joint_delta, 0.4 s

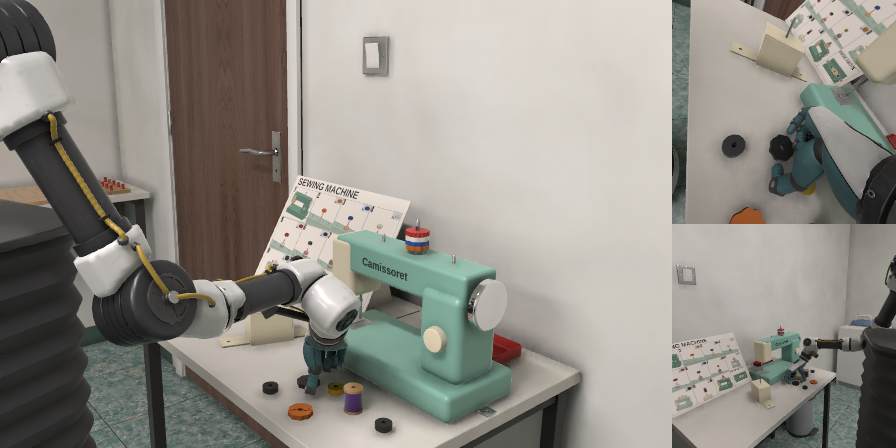R joints 9 22 76 51 -60 -41, 452 -310 0, -6 12 -99, 87 49 0, 34, tips 16 13 110, 15 81 111, 6 44 74, -10 40 66, -21 39 60. Torso joints 400. Base. Camera -429 -879 559, 84 49 -24, 51 -86 1

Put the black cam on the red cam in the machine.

R500498492502505493493t500505497i501495496m500500500r500501500l500500500 B500500500
